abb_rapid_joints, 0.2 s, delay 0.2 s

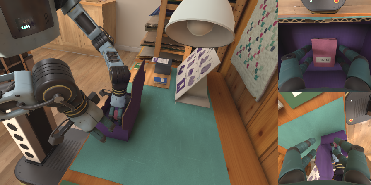R joints 30 62 -36 117 78 -78 -119, 439 -216 879, 14 35 -93, -94 35 0, 45, tips 18 -31 131, 19 31 131, -19 31 131, -19 -31 131. L joints 39 10 -65 80 39 -90 -33, 429 5 722, 0 0 -100, 3 100 0, 68, tips 18 43 131, 19 -41 131, -19 -42 131, -19 43 131. Torso joints 678. Base. Camera 601 -494 1246, -14 79 -59, 97 22 7
T_ROB_R: MoveAbsJ [29.8,62.3,-36.2,117.0,77.6,-78.1,-119.1], vmax, fine, tool0;
T_ROB_R: g_MoveTo 45.2;
T_ROB_R: Set_thumb [18.3,-30.8,131.2];
T_ROB_R: Set_index [18.6,30.6,131.0];
T_ROB_R: Set_middle [-18.6,31.0,131.3];
T_ROB_R: Set_ring [-18.6,-30.9,130.9];
T_ROB_L: MoveAbsJ [39.4,9.6,-65.4,80.0,38.9,-90.4,-32.8], vmax, fine, tool0;
T_ROB_L: g_MoveTo 68.3;
T_ROB_L: Set_thumb [18.5,43.4,130.8];
T_ROB_L: Set_index [18.6,-41.1,131.2];
T_ROB_L: Set_middle [-18.6,-42.0,131.3];
T_ROB_L: Set_ring [-18.6,42.8,131.1];
Set_torso [678.0];
Set_base [0.0,0.0,0.0];

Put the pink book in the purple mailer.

T_ROB_R: MoveAbsJ [29.7,62.4,-36.2,117.1,77.6,-78.0,-119.1], vmax, fine, tool0;
T_ROB_R: g_MoveTo 45.4;
T_ROB_R: Set_thumb [18.3,-30.9,131.2];
T_ROB_R: Set_index [18.6,31.1,131.0];
T_ROB_R: Set_middle [-18.6,31.2,130.9];
T_ROB_R: Set_ring [-18.6,-31.7,131.3];
T_ROB_L: MoveAbsJ [41.9,10.7,-62.9,87.4,41.4,-98.4,-30.5], vmax, fine, tool0;
T_ROB_L: g_MoveTo 79.9;
T_ROB_L: Set_thumb [18.5,47.3,131.3];
T_ROB_L: Set_index [18.6,-49.2,131.1];
T_ROB_L: Set_middle [-18.6,-48.8,131.2];
T_ROB_L: Set_ring [-18.6,47.0,131.1];
